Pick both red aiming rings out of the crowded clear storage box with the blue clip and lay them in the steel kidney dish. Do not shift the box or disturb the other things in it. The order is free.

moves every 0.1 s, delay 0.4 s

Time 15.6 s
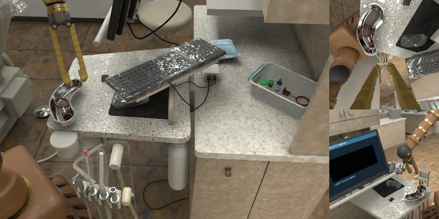C545 R427677466520581444593503537031

R552490495508495500500
R554492496508495500500
R558494496508495500500
R562496497508495499500
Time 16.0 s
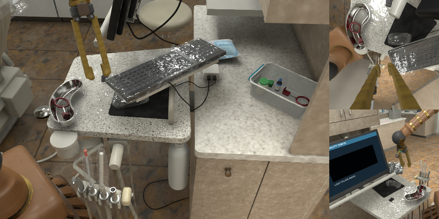C545 R448670464517589459591502542031

R565497498508494498500
R566499500508494498500
R567501502507494497500
R567504504506495496500
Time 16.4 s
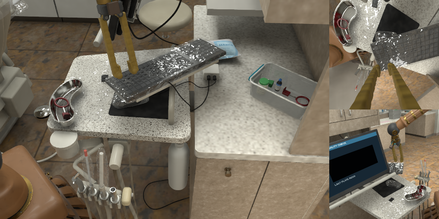C545 R473667462517594472588499547031

R566508507506495495500
R565511510505495494500
R564513513505496493500
R563516516504496493500
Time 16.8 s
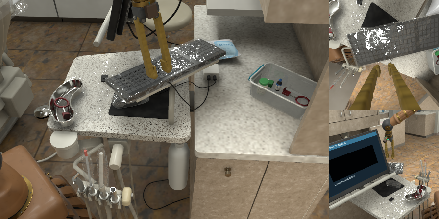C545 R502667463519597484584492553031

R563517518504496492500
R562518520504496491500
R560519521503496491500
R559521522503496491500
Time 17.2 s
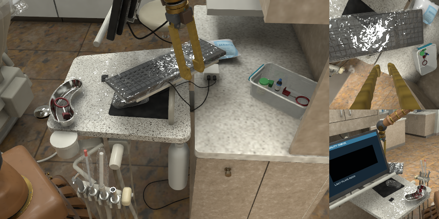C545 R529673468526596492580483558031

R559521523503497490500
R559522524502497490500
R558523525502497491500
R557524526502497491500
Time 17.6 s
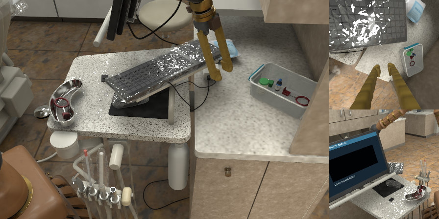C545 R555680477536593498574473561031

R556525526501497491500
R556527526500497492500
R553527524500497494500
R547527521500497495500
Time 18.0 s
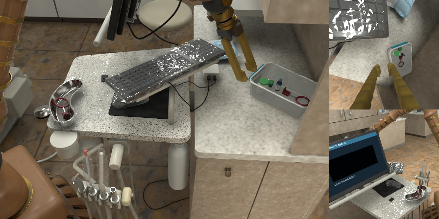C545 R581690487546589502569464563031

R542525519500497497500
R537525517500498499500
R534526514499498501500
R531526513498498503500
